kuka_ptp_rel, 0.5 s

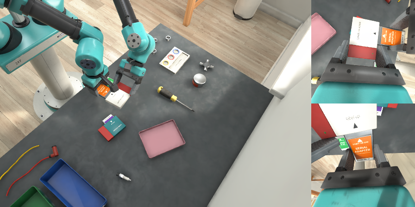R joints -23 46 92 -25 52 29, 660 -50 953, 1 -1 -100, 18 -98 2, 53. L joints -11 51 73 36 47 87, 738 17 955, 13 -74 -66, -98 -18 0, 70. Camera 1104 -303 1708, -26 40 -88, 76 64 7

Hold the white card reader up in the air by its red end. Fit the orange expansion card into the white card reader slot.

R: PTP_REL {A1 0.25, A2 1.36, A3 -2.82, A4 0.39, A5 1.26, A6 -0.95}
R: GRIP(43.0)
L: GRIP(59.8)
